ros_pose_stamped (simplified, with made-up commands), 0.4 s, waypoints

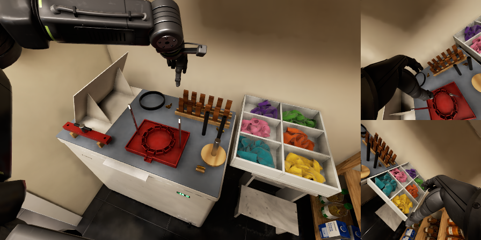R 413 -402 418, 0 0 -100, 100 0 0, 81, tips 13 -10 103, 18 89 104, 3 90 105, -11 90 102, -24 88 86. L 567 95 429, 0 0 -100, -100 1 0, 60, tips 13 -2 105, 20 -73 105, 5 -76 105, -9 -34 55, -18 -33 50. Base. Head 11 49. Camera 130 13 726, 65 12 -75, 18 -98 0
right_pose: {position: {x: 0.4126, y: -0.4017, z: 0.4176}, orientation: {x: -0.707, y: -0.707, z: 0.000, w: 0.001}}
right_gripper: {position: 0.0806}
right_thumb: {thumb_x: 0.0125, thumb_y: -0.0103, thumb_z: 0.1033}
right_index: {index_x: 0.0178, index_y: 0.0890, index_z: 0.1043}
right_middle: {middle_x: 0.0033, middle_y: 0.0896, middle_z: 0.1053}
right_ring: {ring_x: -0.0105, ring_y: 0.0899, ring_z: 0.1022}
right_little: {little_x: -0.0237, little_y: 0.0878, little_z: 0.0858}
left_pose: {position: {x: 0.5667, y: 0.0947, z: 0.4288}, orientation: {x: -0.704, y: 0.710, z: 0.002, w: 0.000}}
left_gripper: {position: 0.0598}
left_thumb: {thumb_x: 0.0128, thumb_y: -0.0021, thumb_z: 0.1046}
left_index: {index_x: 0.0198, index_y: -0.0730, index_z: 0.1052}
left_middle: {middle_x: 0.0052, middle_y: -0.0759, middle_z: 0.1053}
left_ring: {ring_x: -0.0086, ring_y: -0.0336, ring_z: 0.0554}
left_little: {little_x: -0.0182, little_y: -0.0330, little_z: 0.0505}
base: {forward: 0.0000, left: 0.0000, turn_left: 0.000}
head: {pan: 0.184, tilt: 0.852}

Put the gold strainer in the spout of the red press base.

right_pose: {position: {x: 0.4127, y: -0.4016, z: 0.4175}, orientation: {x: -0.707, y: -0.707, z: 0.000, w: 0.001}}
left_pose: {position: {x: 0.5417, y: 0.0687, z: 0.3509}, orientation: {x: -0.691, y: 0.723, z: 0.003, w: 0.001}}
left_gripper: {position: 0.0239}
left_thumb: {thumb_x: 0.0128, thumb_y: -0.0208, thumb_z: 0.1046}
left_index: {index_x: 0.0198, index_y: -0.0548, index_z: 0.1054}
left_middle: {middle_x: 0.0052, middle_y: -0.0560, middle_z: 0.1053}
left_ring: {ring_x: -0.0087, ring_y: -0.0345, ring_z: 0.0557}
left_little: {little_x: -0.0179, little_y: -0.0330, little_z: 0.0505}
base: {forward: 0.0000, left: -0.0001, turn_left: 0.000}
head: {pan: 0.182, tilt: 0.852}
